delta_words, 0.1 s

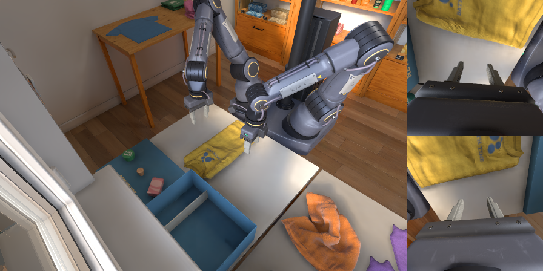R -56 691 764, -1 100 1, -82 -1 -57, 55. L 140 692 600, 0 100 1, 61 -1 79, 55. Base. Camera 814, -4 72 69, 100 6 0

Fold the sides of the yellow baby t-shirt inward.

R right 1 down 2 away 11 ccw 5 L left 9 near 4 tipnear 1 cw 5 B500500500
